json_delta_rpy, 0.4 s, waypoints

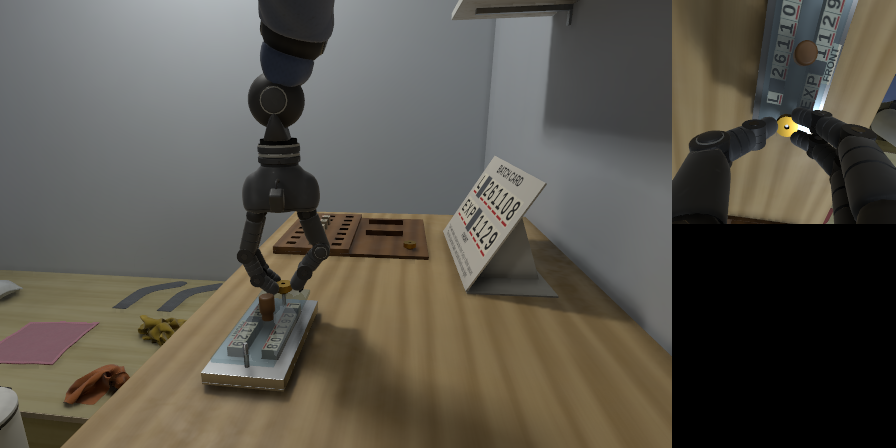R 285 -653 863, 0 0 -100, -18 98 0, 15, tips 0 -19 176, 15 18 177, -15 19 178. Base. Camera -299 -848 1122, 94 18 -27, 19 -98 -1

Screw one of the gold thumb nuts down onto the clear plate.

{"arm": {"position": {"x": -1.8, "y": 0.9, "z": 0.3}, "rotation": {"roll": 0.1, "pitch": 0.0, "yaw": -44.9}, "grip": 0.00, "thumb": {"thumb_x": 0.0, "thumb_y": 7.7, "thumb_z": -2.8}, "index": {"index_x": 0.0, "index_y": -5.8, "index_z": -2.0}, "middle": {"middle_x": 0.0, "middle_y": -6.4, "middle_z": -2.0}}}
